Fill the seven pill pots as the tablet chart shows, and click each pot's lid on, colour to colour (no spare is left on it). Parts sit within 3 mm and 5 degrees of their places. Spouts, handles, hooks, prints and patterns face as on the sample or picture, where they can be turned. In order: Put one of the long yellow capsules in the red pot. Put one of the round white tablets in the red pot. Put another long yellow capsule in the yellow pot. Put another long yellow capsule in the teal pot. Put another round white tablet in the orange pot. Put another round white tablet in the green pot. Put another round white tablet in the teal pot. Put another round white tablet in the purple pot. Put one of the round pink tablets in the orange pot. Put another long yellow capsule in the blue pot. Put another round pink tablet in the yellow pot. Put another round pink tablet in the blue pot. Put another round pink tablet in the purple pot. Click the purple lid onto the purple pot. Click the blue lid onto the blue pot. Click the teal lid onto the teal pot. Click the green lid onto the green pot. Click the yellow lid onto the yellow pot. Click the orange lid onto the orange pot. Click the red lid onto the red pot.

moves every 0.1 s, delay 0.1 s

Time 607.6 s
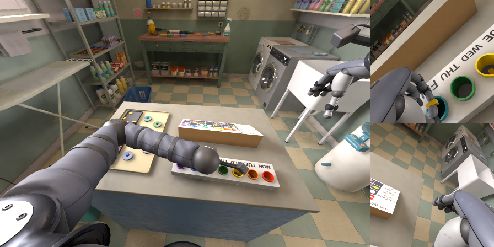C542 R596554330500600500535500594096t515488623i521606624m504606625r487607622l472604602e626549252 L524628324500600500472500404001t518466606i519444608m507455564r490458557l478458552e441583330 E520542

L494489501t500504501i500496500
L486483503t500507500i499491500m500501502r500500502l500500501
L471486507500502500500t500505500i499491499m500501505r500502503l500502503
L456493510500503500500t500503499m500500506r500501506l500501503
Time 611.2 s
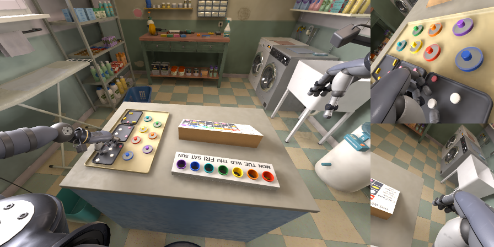C542 R596553330500600500535500594096t515488623i521606624m504606625r487607622l472604602e626549252 L407638353500600500434500425013t517473606i518433607m506456574r490460566l479461560e367551272 E520542

hold
Li499500501
Lt500496500i500504501
Lt500495500
Li501505500
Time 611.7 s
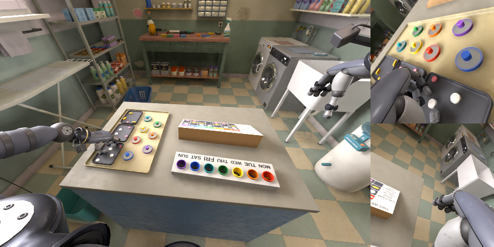C542 R596553330500600500535500594096t515488623i521606624m504606625r487607622l472604602e626549252 L407637353500600500433500425012t517473607i517434607m506456574r490460566l479461560e367551272 E520542

Li501505500
Li500505500
Lt500499500i500504501
Lt500502500i499500500
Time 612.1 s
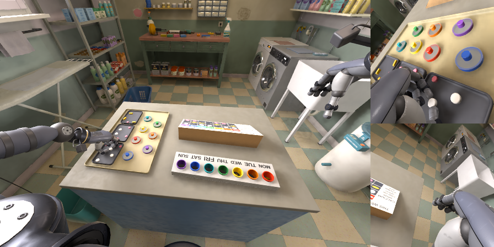C542 R596553330500600500535500594096t515488623i521606624m504606625r487607622l472604602e626549252 L407637353500600500433500425005t518468606i518440607m506456574r490460566l479461560e367551272 E520542

Lt500499499i500502499m500500499r500500498l500500499
L499502499t501497498i501503498m500500497r500500497l501500497
hold
Lt500496499i500504499m500500497r500500497
Li500504499m500500497r500500497l501500497
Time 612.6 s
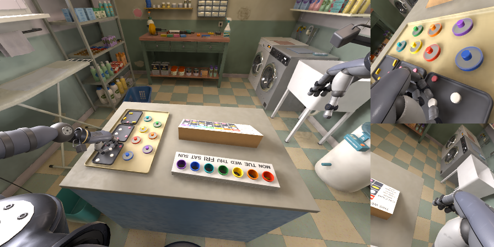C542 R596553330500600500535500594096t515488623i521606624m504606625r487607622l472604602e626549252 L407638353500600500433500425004t518467606i519440607m506456571r490460563l479461557e367551272 E520542

Lm500500497
Lm500500497r500500497
L500498499i501505499m500500497r500500497l500500498
L500495499
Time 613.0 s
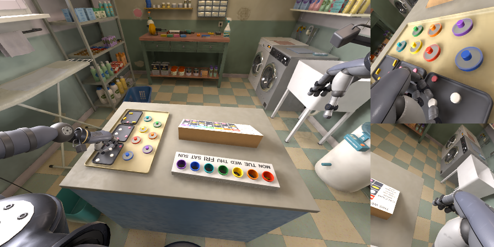C542 R596553330500600500535500594096t515488623i521606624m504606625r487607622l472604602e626549252 L407637353500600500433500425003t518467606i518441608m506456567r490460560l479461554e367550271 E520542

L500491500t500496498m500500497r500499497l500499498
L500488500
L500481500
L503475500i501505497m500499498r499499499l500499499
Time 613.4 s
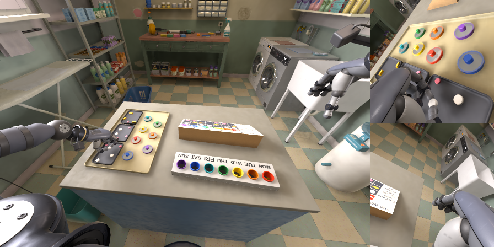C542 R596553330500600500535500594096t515488623i521606624m504606625r487607622l472604602e626549252 L407633353500600500433500425003t518467606i518441608m506456564r491459557l479460552e367550270 E520542

L517472497
L531474495500499500500
L543483493r500498499l500499499
L550493492500498500500e501505510
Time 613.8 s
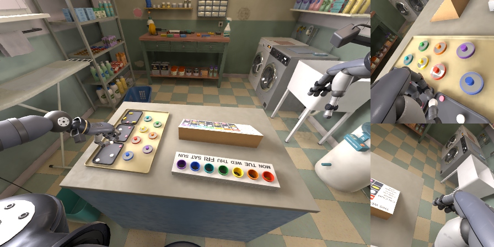C542 R596553330500600500535500594096t515488623i521606624m504606625r487607622l472604602e626549252 L416622352500600500434500425004t518467606i519441608m506455563r490459557l479459551e367548267 E520542

L553499492
L553500492500498500500
L552501491500497500500
L552500491500497499500
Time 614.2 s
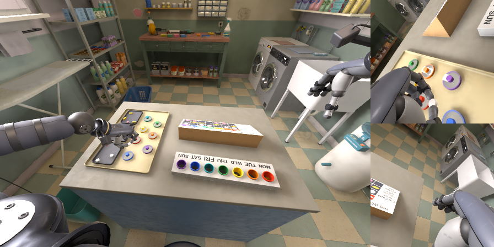C542 R596553330500600500535500594096t515488623i521606624m504606625r487607622l472604602e626549252 L439621348500600500436500423004t518467606i519441608m506455563r490457556l478458550e368550274 E520542

L553500491500497499500
L553500492500497500500
L553500492500497500500
L552500492500497500500
